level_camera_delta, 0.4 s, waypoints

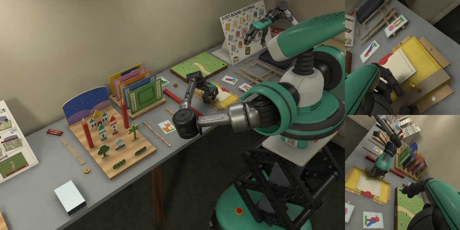R 445 766 1395, -23 97 -12, -86 -26 -43, 96, tips 15 -12 123, 24 105 125, 7 106 125, -10 40 66, -22 39 59. L 197 987 1163, 2 100 -1, -78 1 -62, 9, tips 18 -30 107, 18 -63 108, 6 -45 62, -10 -43 56, -22 -42 51. Base. Camera 992, 0 68 73, 100 0 0

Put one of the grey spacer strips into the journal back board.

R500500500500500500499t500500500i500501500m500500500r500500500l500500499 L500504500500500500491t499496498i501505497m500500500r500501501l500500500 B500500500
